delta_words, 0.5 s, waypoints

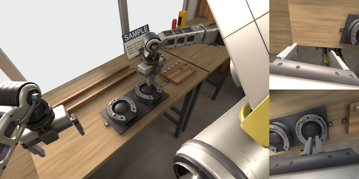R 49 480 510, 0 100 0, 75 -1 66, 12. L -248 415 193, 0 100 0, 85 0 53, 110. Base. Camera 582, -4 72 70, 100 6 0

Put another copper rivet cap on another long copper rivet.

R left 85 near 75 tipaway 0 close 12 L right 0 B500500500
